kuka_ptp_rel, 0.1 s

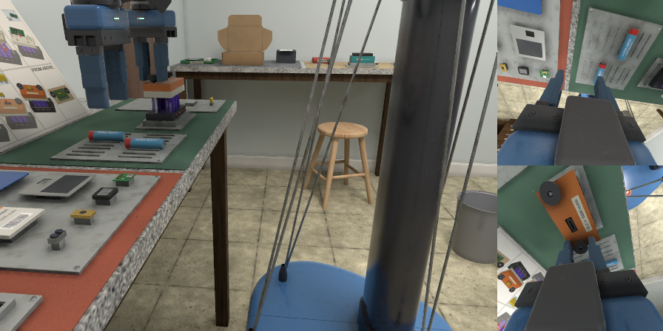R joints -37 14 79 0 -94 141, 434 48 911, 0 -1 -100, -97 24 0, 30. L joints 9 -1 97 0 -96 -9, 424 273 906, 0 0 -100, 1 -100 0, 58. Torso joints 832. Base. Camera 156 806 1001, 10 -93 -35, -99 -11 0

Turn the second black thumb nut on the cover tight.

R: PTP_REL {A1 0.01, A2 0.03, A3 -0.08, A4 -0.01, A5 0.09, A6 -12.68}
L: PTP_REL {A1 0.01, A2 0.04, A3 -0.06, A4 0.00, A5 0.01, A6 -0.01}
